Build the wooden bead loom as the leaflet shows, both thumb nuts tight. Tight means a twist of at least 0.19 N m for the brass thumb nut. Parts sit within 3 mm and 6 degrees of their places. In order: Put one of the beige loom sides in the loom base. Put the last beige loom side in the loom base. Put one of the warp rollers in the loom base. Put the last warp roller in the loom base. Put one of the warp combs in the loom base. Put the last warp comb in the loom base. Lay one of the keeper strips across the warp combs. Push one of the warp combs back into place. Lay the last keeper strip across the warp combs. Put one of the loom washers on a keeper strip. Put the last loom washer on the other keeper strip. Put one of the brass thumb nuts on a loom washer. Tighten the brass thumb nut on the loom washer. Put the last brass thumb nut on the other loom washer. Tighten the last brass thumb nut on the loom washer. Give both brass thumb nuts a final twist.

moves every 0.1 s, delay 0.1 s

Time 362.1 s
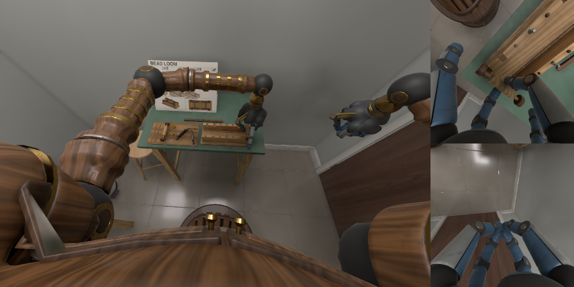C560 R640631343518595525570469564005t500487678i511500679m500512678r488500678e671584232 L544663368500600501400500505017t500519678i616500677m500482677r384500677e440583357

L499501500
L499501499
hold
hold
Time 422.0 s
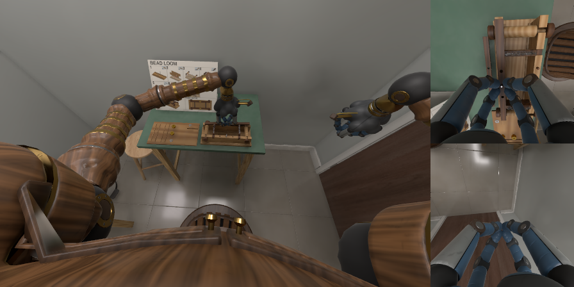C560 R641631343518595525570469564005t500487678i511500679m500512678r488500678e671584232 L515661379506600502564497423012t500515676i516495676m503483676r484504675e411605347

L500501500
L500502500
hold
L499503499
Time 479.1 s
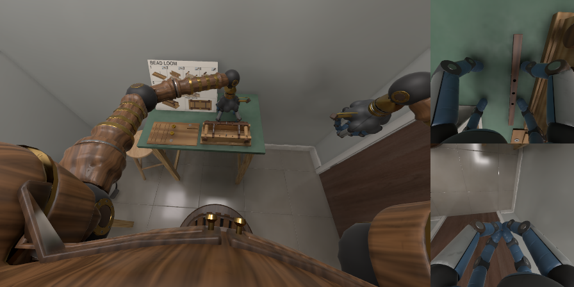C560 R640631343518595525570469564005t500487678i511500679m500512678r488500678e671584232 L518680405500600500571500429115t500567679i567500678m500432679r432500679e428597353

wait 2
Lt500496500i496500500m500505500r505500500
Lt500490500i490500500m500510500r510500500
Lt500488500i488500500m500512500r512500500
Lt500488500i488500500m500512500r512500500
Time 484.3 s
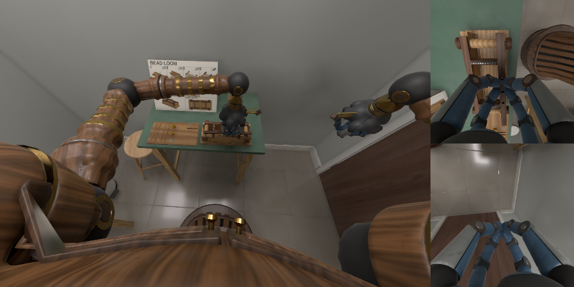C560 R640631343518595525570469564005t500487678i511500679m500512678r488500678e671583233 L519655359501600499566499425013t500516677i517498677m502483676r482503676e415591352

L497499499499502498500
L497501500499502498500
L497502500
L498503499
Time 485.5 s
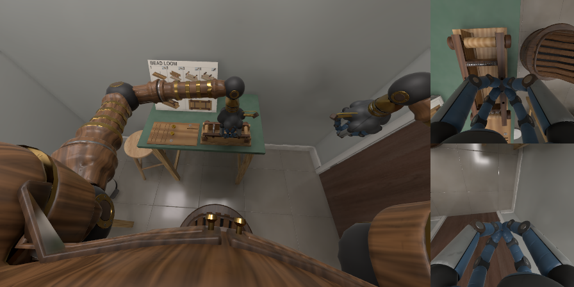C560 R641631343518595525570469564005t500487678i511500679m500512678r488500678e671584232 L519661359503600498564496423013t500516677i518498677m502483676r482503676e412594351

L499505499
L499506499
L499499499
hold
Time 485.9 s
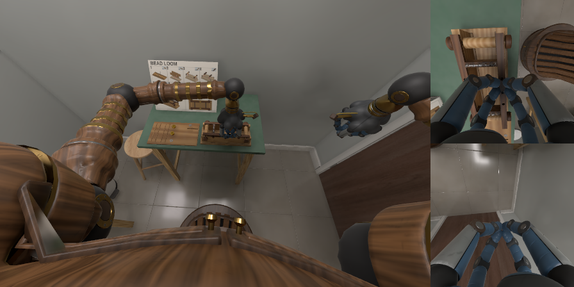C560 R641631343518595525570469564005t500487678i511500679m500512678r488500678e671584233 L519662359503600498564496423012t500515677i517497677m503484676r483503676e412595351

hold
hold
hold
hold
L498499500500500499500
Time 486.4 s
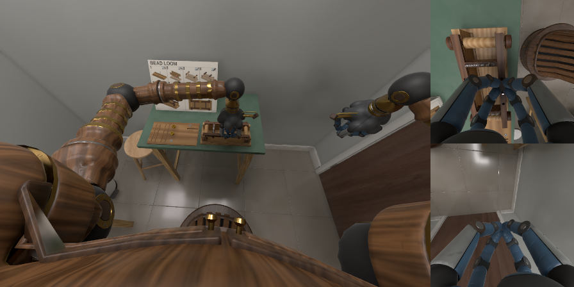C560 R641631343518595525570469564005t500487678i511500679m500512678r488500678e671584232 L519662359503600498564496423012t500515677i517497677m503484676r483503676e412595351

L498498500499501498500
L498498500499501498500
L498499500500501498500
L498500500500501498500
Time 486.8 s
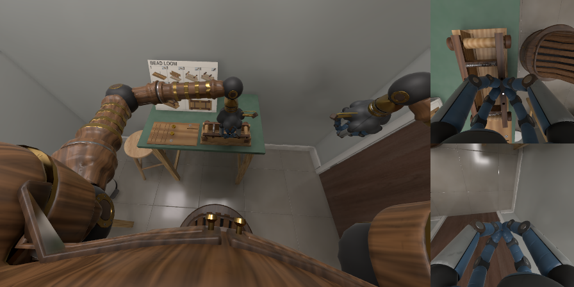C560 R641631343518595525570469564005t500487678i511500679m500512678r488500678e671584232 L518661359506600497563494423011t500516677i517497677m503484676r483504676e410596350

L498502499
L498504499
L499506499
L499499499
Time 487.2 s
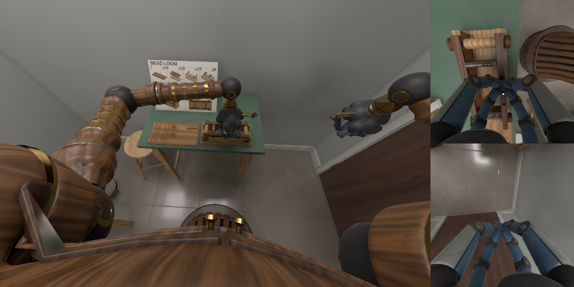C560 R641631343518595525570469564005t500487678i511500679m500512678r488500678e671584233 L518662360507600496563493422011t500516677i518497677m503485675r483504675e410597350

hold
hold
hold
hold
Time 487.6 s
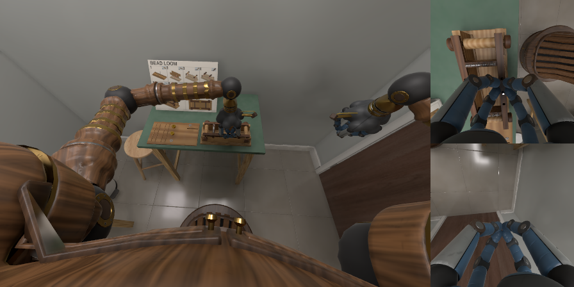C560 R641631343518595525570469564005t500487678i511500679m500512678r488500678e671584233 L518662359507600496563493422011t500515677i518497677m503485676r483504675e410597350

hold
L498498500499500499500
L498497500499501498500
hold
L498497500499500499500
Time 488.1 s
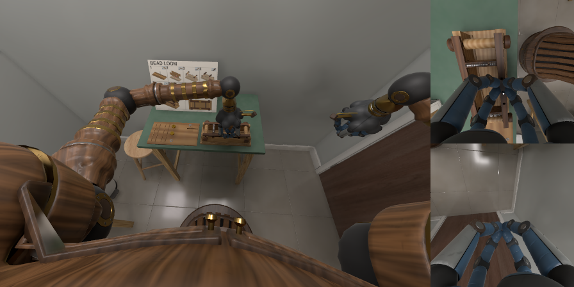C560 R640631343518595525570469564005t500487678i511500679m500512678r488500678e671584232 L518661359508600495562491422011t500516677i517497677m503485676r483504676e409597349

hold
hold
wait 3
L499499499500501500500
L499499499500501501500
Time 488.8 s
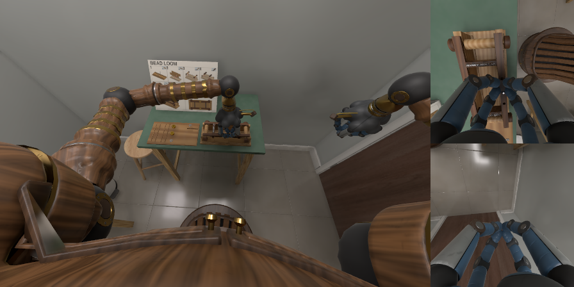C560 R641631343518595525570469564005t500487678i511500679m500512678r488500678e671584233 L518661360509599494562490422011t500515677i517497677m503485676r483505676e408598349

L499500500500501502500
L499501500
L499503500500500501500
L499504499
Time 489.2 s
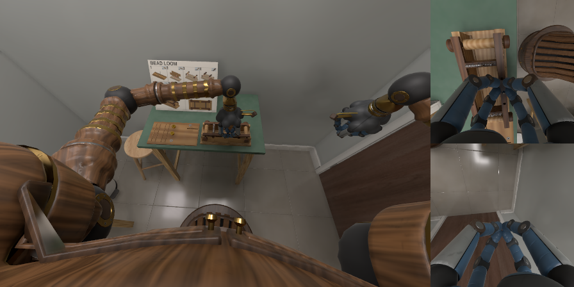C560 R641631343518595525570469564005t500487678i511500679m500512678r488500678e671584233 L518661360507600494561491421011t500516677i517497677m503485675r483505676e410597350

L498505499
L499499499
hold
hold
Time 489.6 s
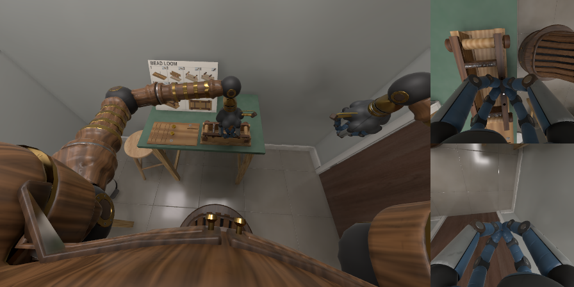C560 R641631343518595525570469564005t500487678i511500679m500512678r488500678e671584233 L518662360507600494561491421011t500515677i517497677m503485675r483505676e410597350

hold
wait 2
L498499499
L498498499
hold
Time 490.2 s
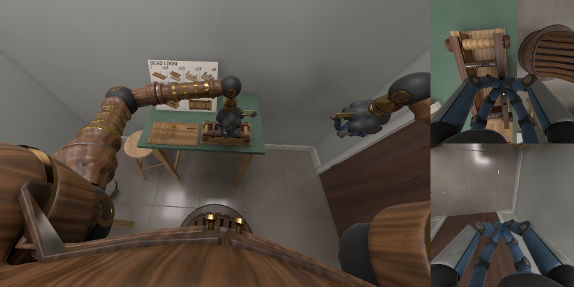C560 R641631343518595525570469564005t500487678i511500679m500512678r488500678e671584232 L518662360507600494561491421011t500515677i517497677m503485675r483505676e410597350

L499498499
hold
hold
hold
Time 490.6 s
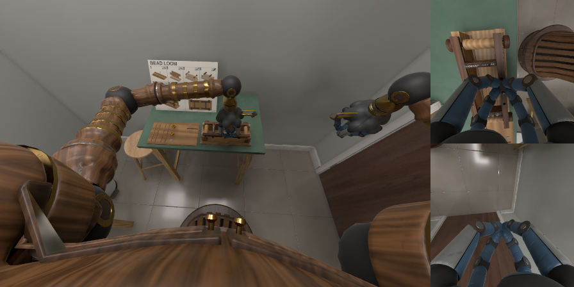C560 R641631343518595525570469564005t500487678i511500679m500512678r488500678e671584232 L518661360507600494561491421011t500515677i517497677m503485675r483505676e410597350

L498499498
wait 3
L499499499
hold
hold
L499500499
L499503499
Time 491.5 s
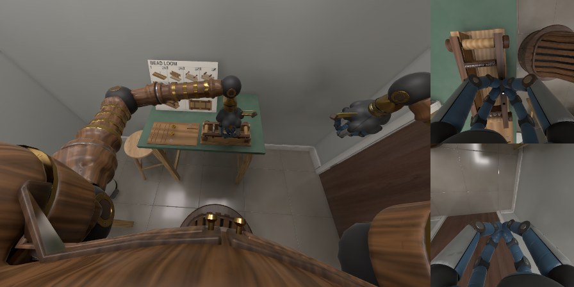C560 R641631343518595525570469564005t500487678i511500679m500512678r488500678e671584232 L518661359507600494561491421011t500515677i518497677m503485676r483505676e410597350

L498505499
L498505499
L499499499
hold
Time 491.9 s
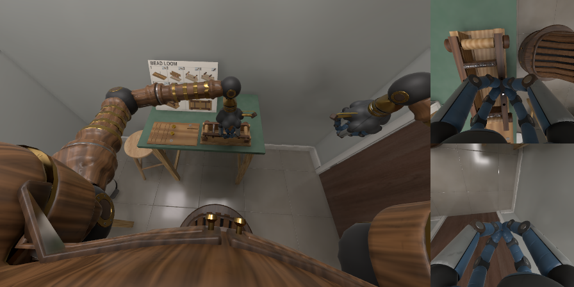C560 R641631343518595525570469564005t500487678i511500679m500512678r488500678e671584233 L518662359507600494561491421011t500515677i518497677m503485675r484505675e410598350

hold
hold
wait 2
Lt500497498m497504498
L498500499t500502500i499503499m497499500r500496500
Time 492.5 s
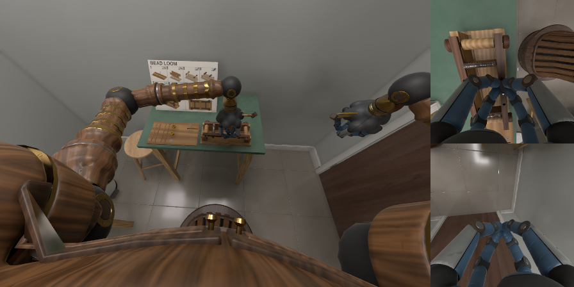C560 R641631343518595525570469564005t500487678i511500679m500512678r488500678e671584232 L518662359507600494561491421011t500515677i518497677m503485675r484505675e410598349

Lt500509501i506503501m497491502r492496502
Lt500512502i510503502m497487503r488496503
Lt500510502i511502502m498487503r488496503
Li506500501m499493502r492497502
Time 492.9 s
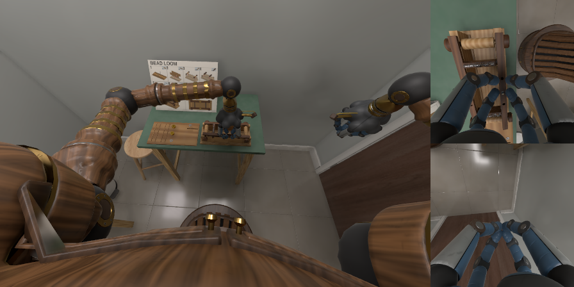C560 R641631343518595525570469564005t500487678i511500679m500512678r488500678e671584233 L518662359507600494561491421033t500527678i526500678m500474678r473501678e410598349

Lm500498501r498499501
hold
hold
L499491499t500496500i497500500m500504500r504500500
L497482501t500495500i496500500m500505500r505500500
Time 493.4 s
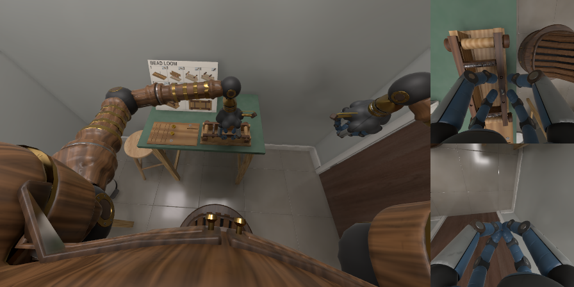C560 R641631343518595525570469564005t500487678i511500679m500512678r488500678e671584232 L518661359507600494561491421035t500527679i528500679m500472679r472500679e410597349

L488479506504499499500t500495500i496500500m500505500r505500500
L475480512509497497500t500495500i496500500m500506500r506500500e472488494
L462484518516495496500t500495500i496500500m500506500r506500500e456489487
L454490523521493495500t500495500i495500500m500506500r506500500e448495479
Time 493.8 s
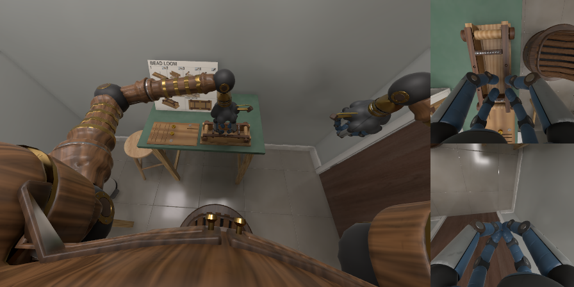C560 R640631343518595525570469564005t500487678i511500679m500512678r488500678e671584232 L508652365510599508564500424022t500520679i523500679m500479679r479500679e398592346

L450495525517492496500t500495500i495500500m500506500r506500500e450499475
L449498527511491499500t500495500i495500500m500506500r506500500e455500475
L449502529506491500500t500495500i495500500m500506499r506500499e465499477
L450506529502491500500t500496500i495500500e468501477
